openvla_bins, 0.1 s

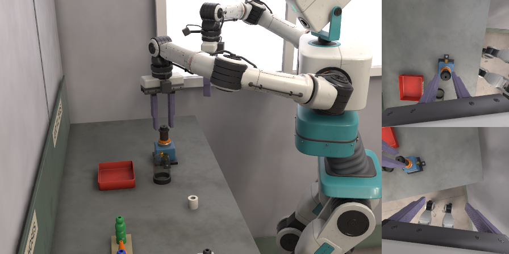R 70 -142 1727, 1 92 39, 20 -39 90, 128. L -89 -9 1599, 0 92 40, 93 -15 34, 40. Camera 748, -1 -92 -39

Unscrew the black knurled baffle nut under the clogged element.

128 128 128 128 128 128 255 128 128 128 127 149 138 81
